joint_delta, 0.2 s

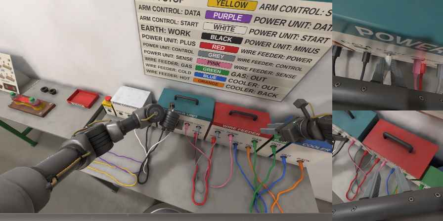R joints 66 88 -82 129 -42 -15 93, 434 -412 315, 51 28 -82, 47 -88 0, 34. L joints 47 2 -68 73 -48 -61 98, 574 -46 134, 47 -16 -87, -31 -95 1, 15. Torso joints 930. Base. Head 0 51. Camera 125 0 820, 62 0 -78, 0 -100 0

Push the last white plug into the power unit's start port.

R500497500494500503498500 L513488495464520520481485 B500500500
